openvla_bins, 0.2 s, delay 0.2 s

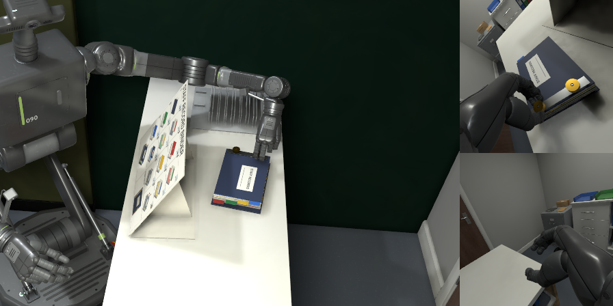R -387 265 1408, 79 37 49, 32 43 -85, 35, tips 15 22 124, 24 72 125, 7 72 125, -10 40 66, -21 39 60. L 100 0 1966, -9 73 68, 19 -66 73, 17, tips 14 -30 124, 24 -62 125, 5 -62 125, -10 -43 56, -22 -42 51. Base. Camera 1383, 9 -73 -68

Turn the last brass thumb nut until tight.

128 128 128 128 128 128 93 128 128 128 128 128 128 128 128 128 128 128 128 128 128 128 128 128 128 131 94 95 60 128 130 128 128 126 128 128 126 129 128 128 128 128 128 128 128 128 128
